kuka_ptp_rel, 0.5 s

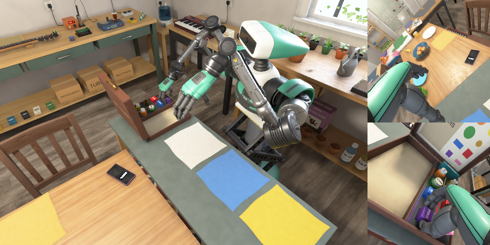R joints 41 117 -59 124 98 -20 -1, 398 -429 837, 1 0 -100, 98 22 0, 33, tips 15 23 124, 23 70 126, 6 71 126, -10 40 61, -22 40 55. L joints 115 33 -48 86 67 -115 40, 534 173 1244, 0 -1 -100, -100 0 0, 96, tips 15 12 123, 21 -106 124, 4 -106 125, -13 -107 122, -28 -104 102. Torso joints 193. Base. Camera 807 680 1717, -31 -66 -68, -89 46 -4

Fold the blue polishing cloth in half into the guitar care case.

R: PTP_REL {A1 0.59, A2 0.41, A3 0.19, A4 0.20, A5 0.91, A6 -0.64, A7 -0.57}
R: GRIP(32.9)
R: SET_ring({ring_x 0.1, ring_y 0.1, ring_z 2.8})
R: SET_little({little_x -0.6, little_y 0.3, little_z 0.7})
